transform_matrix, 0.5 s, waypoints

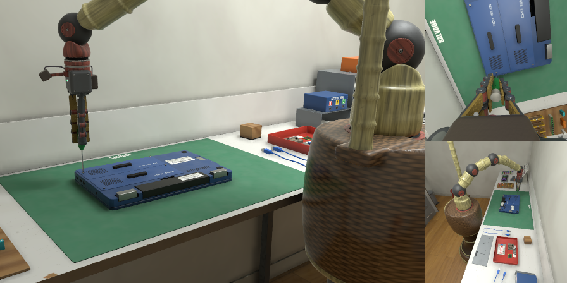R 604 511 135, 0 0 -100, -97 23 0, 13. Base. Camera -498 965 448, 74 -61 -27, -63 -78 2
matrix: -0.230 -0.973 -0.001 0.604 -0.973 0.230 0.001 0.511 -0.001 0.001 -1.000 0.135; gripper: 0.013
base: 0.000 0.000 0.000

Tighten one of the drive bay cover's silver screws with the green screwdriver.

matrix: -0.355 -0.935 -0.003 0.604 -0.935 0.355 -0.004 0.512 0.005 0.001 -1.000 0.136; gripper: 0.001
